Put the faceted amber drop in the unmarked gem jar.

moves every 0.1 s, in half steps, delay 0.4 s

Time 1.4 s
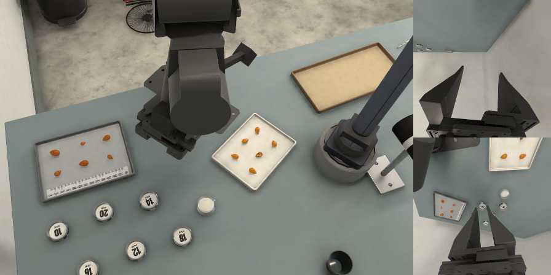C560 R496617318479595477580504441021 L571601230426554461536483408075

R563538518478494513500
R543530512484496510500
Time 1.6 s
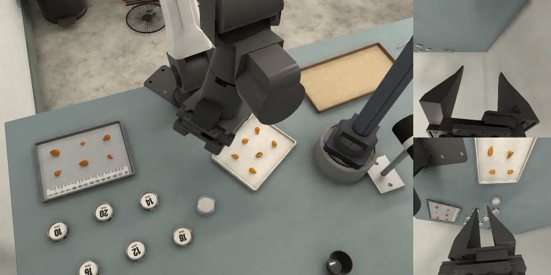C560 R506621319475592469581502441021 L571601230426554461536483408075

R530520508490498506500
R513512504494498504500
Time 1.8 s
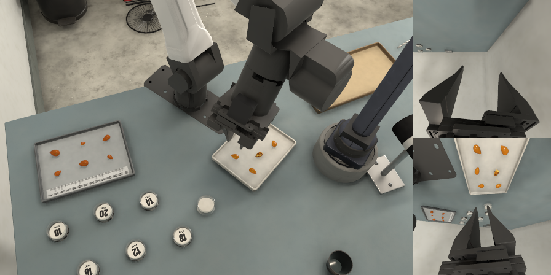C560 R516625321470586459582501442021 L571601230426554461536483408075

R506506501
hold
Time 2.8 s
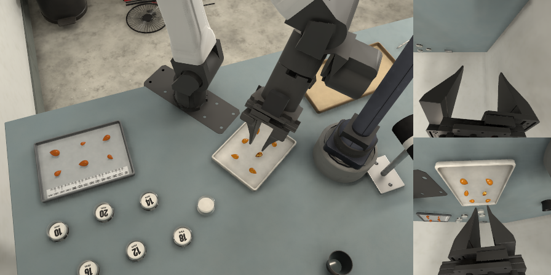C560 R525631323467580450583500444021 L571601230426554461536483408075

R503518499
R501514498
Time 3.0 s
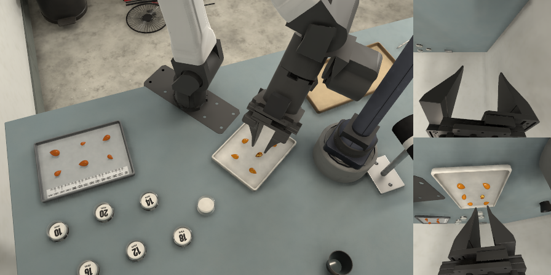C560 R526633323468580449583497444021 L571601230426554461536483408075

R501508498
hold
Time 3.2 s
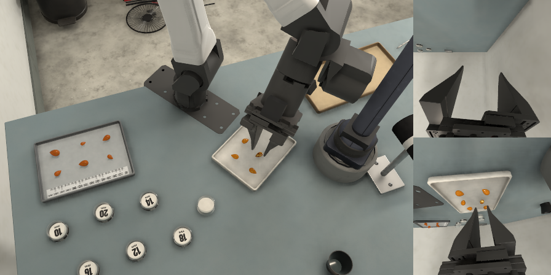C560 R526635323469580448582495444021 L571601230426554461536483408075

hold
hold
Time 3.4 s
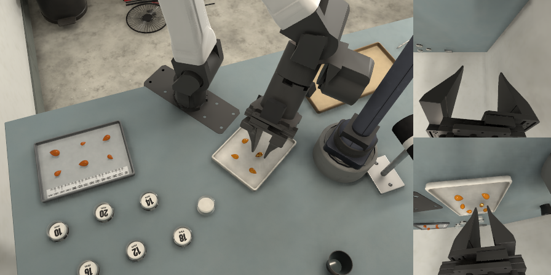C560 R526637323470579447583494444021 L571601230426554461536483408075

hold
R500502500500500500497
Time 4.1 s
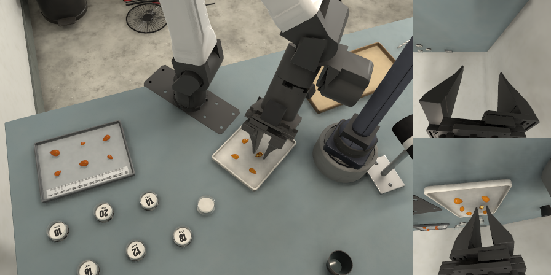C560 R526638322469579447582494444017 L571601230426554461536483408075

R500502500500498500497
hold
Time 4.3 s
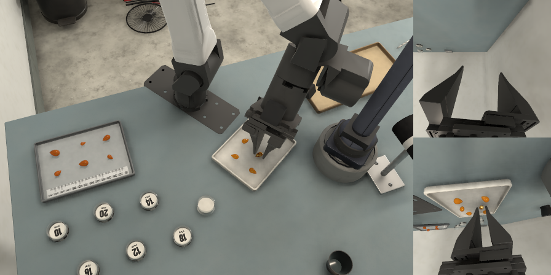C560 R526638323470579447582494444015 L571601230426554461536483408075

R500502500500500500497
hold
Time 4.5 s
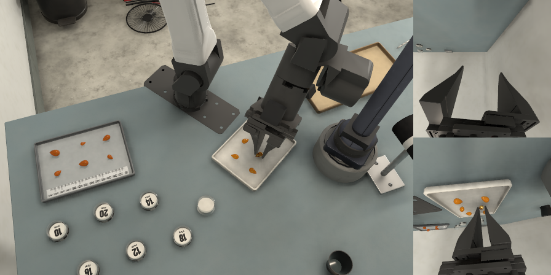C560 R526638322470579447582494444012 L571601230426554461536483408075

R498494499
R497480496
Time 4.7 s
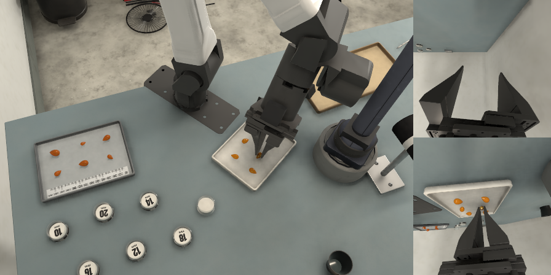C560 R527638322470579447583494444008 L571601230426554461536483408075

R489464486498498499500
R474450467496496498500
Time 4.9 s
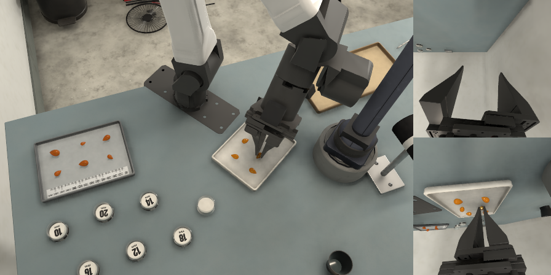C560 R526638322470579447583494444007 L571601230426554461536483408075

R454448448495492502500
R437456433491488504500
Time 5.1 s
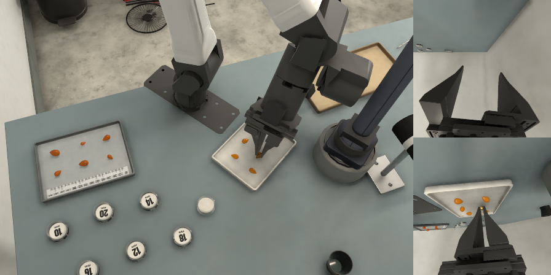C560 R526638322469579447583495444007 L571601230426554461536483408075

R428470429490484506500
R424484429488484505500
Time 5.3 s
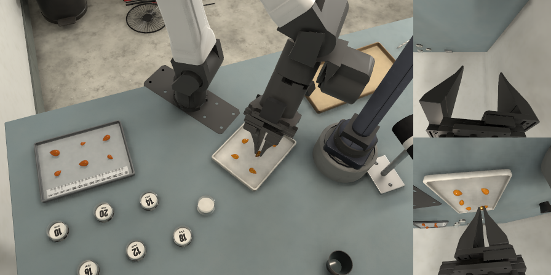C560 R525634321470579447583494445007 L571601230426554461536483408075

R434498440491484504500
R446512451494488504500
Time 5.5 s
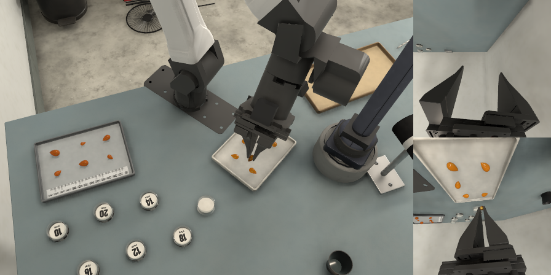C560 R518628313472577443585493448007 L571601230426554461536483408075

R465518467496492503500
R478522480
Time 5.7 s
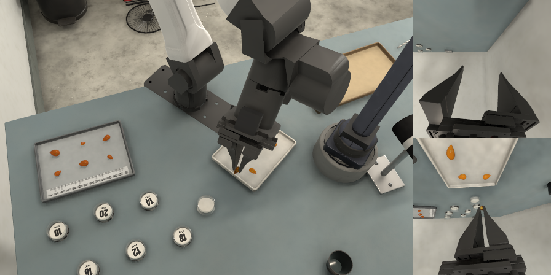C560 R512626308473575439588493452007 L571601230426554461536483408075

R489518490
hold
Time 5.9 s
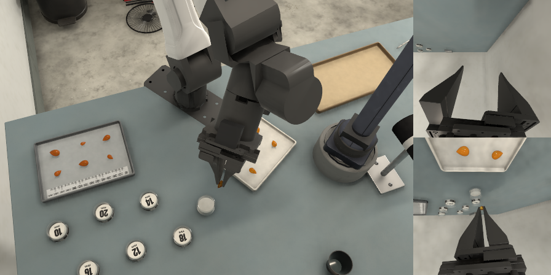C560 R506626302475573436590493457007 L571601230426554461536483408075

R498504499500500500500
hold
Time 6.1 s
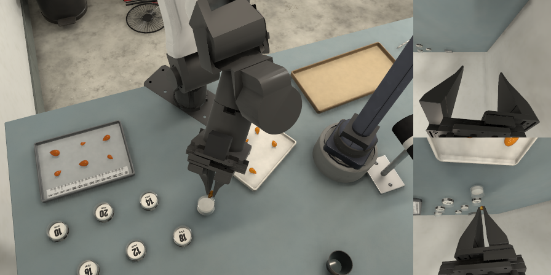C560 R503628299476572435591494459007 L571601230426554461536483408075

hold
hold
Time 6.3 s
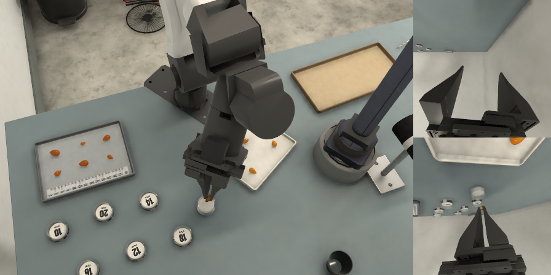C560 R502629298476572434591493459007 L571601230426554461536483408075

R497510501
R495516502
R496522500
R498524499
R501524498
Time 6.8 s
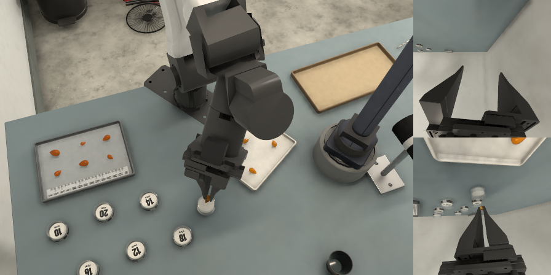C560 R502629298476571434591493459007 L571601230426554461536483408075

R501520498
R501516498
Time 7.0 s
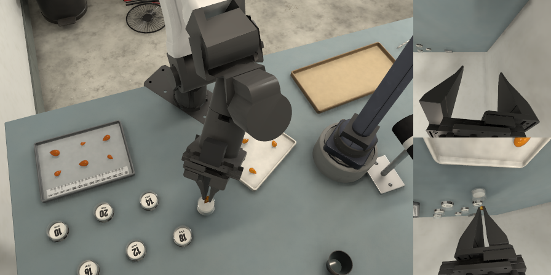C560 R502631298476572435591494459007 L571601230426554461536483408075

R500512500
hold
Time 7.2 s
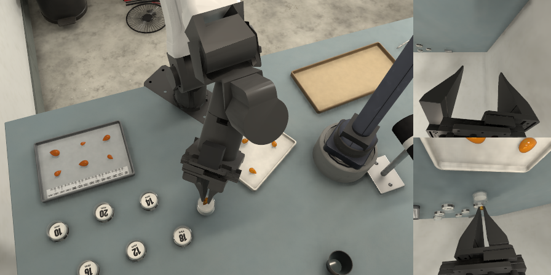C560 R501633298476571434591494459007 L571601230426554461536483408075

R502504501
hold
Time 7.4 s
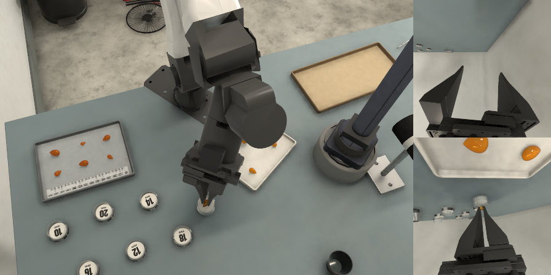C560 R501635298476571434591493459007 L571601230426554461536483408075

hold
R500502500500500500505
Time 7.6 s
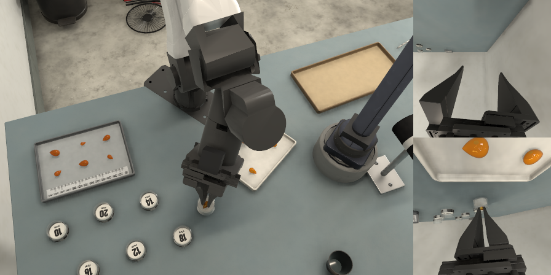C560 R501636298476571434591493459007 L571601230426554461536483408075

hold
hold
hold
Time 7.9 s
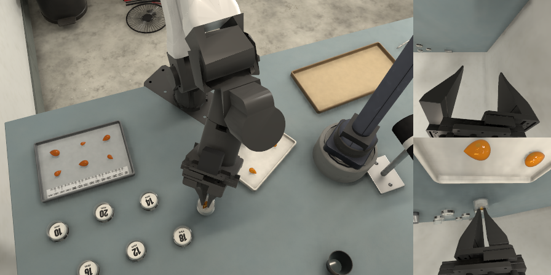C560 R502636298476572434591494459007 L571601230426554461536483408075

R500500500
R499494502
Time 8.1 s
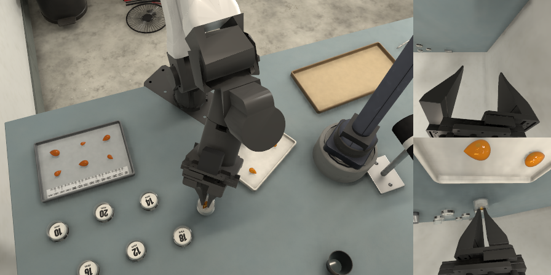C560 R502636298476572434591494459007 L571601230426554461536483408075

R502482505
R504462509
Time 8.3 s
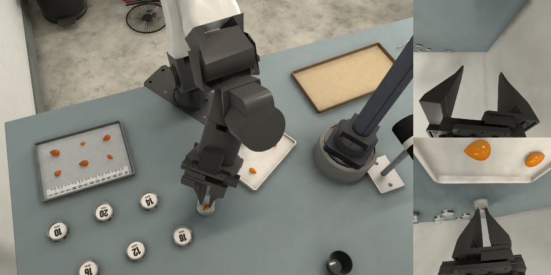C560 R502636298476572434591494459012 L571601230426554461536483408075

R504446511498500499538
R506436519
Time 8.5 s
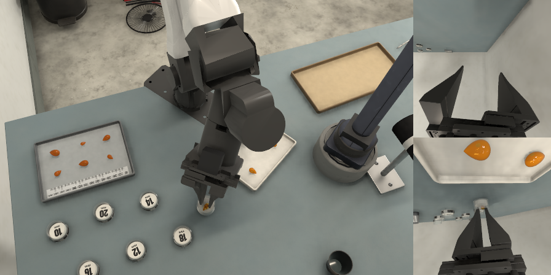C560 R501636298476572435591494459012 L571601230426554461536483408075

R508434529
R512440535
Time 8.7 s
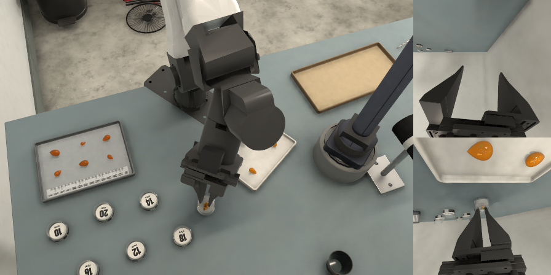C560 R501635299476572435591494459012 L571601230426554461536483408075

R512450535
R510462529
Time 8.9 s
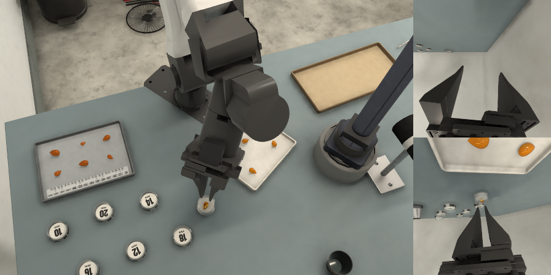C560 R502630300476572435591494459021 L571601230426554461536483408075

R509472522
R505482513
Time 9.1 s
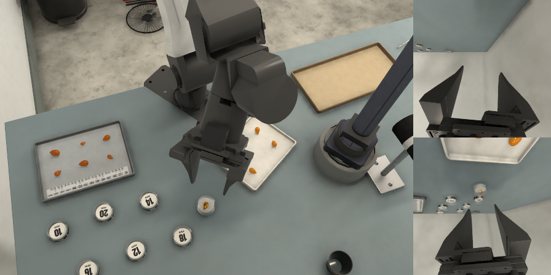C560 R503624302476572434591493460050 L571601230426554461536483408075

R502490505
hold
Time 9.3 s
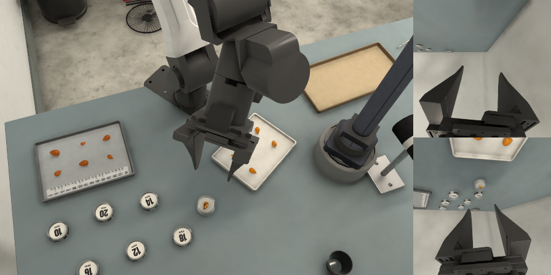C560 R504619306476572434591493460050 L571601230426554461536483408075

hold
hold
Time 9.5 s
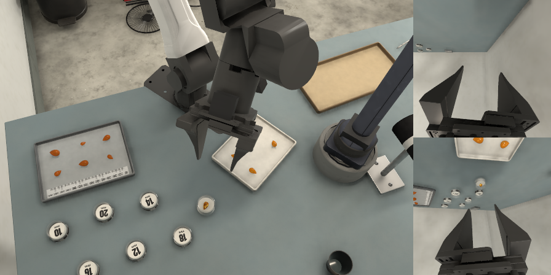C560 R505617308476572435591494459050 L571601230426554461536483408075

hold
hold
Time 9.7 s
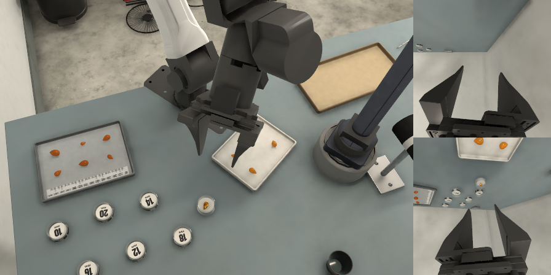C560 R505616309476572435591494459050 L571601230426554461536483408075

hold
hold
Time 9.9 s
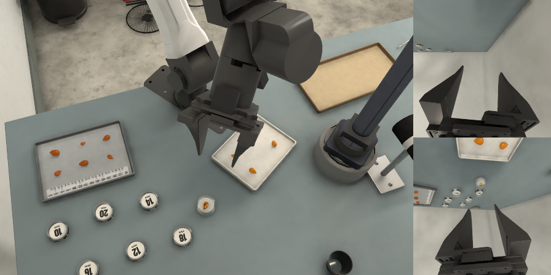C560 R505616309476572435591494459050 L571601230426554461536483408075

hold
hold
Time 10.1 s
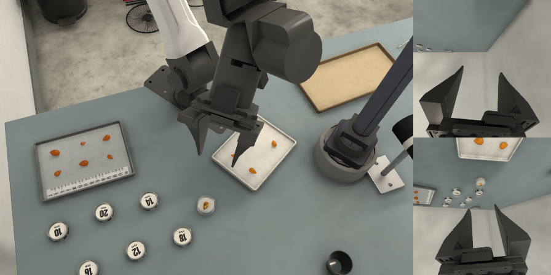C560 R505616309476572435591494459050 L571601230426554461536483408075

hold
hold
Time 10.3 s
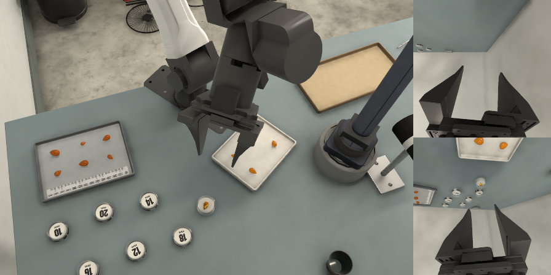C560 R505616309476572435591494459050 L571601230426554461536483408075

done
